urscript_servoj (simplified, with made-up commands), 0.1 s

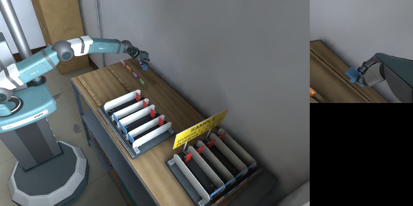R joints -89 65 44 26 -1, 53 816 96, 1 15 -99, 0 99 15, 0, tips 15 40 124, 24 52 125, 6 53 125. Torso joints 589. Base. Camera 1024 120 948, -53 45 -72, 59 80 7
servoj([-1.5616, 1.1306, 0.7651, 0.4462, -0.0168])
rq_move(255)
set_thumb([0.015, 0.040, 0.124])
set_index([0.024, 0.052, 0.125])
set_middle([0.006, 0.053, 0.125])
set_torso([0.589])
set_base([0.000, 0.000, 0.0000])

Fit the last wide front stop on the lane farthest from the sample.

servoj([-1.5620, 0.8985, 1.1290, 0.3172, -0.0167])
set_thumb([0.017, 0.055, 0.118])
set_index([0.022, 0.043, 0.122])
set_middle([0.005, 0.048, 0.122])
set_base([0.000, 0.000, -0.0005])
